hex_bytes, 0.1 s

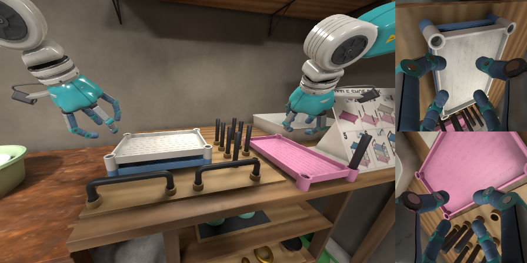R 297 110 368, 29 83 48, -91 40 -14, 42, tips 0 -28 123, 28 0 123, 0 28 123, -28 0 123. L -237 99 325, 9 87 49, -85 -18 49, 50, tips 0 32 123, 32 0 123, 0 -32 123, -32 0 123. Base. Head -21 20. Camera 279, 0 34 94, 100 0 0

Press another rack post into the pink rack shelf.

76C8F37D77AF78C72BAAD800800800800800800800800800800800800800800800800800800997800800800800800800800800800800800800800800800800800
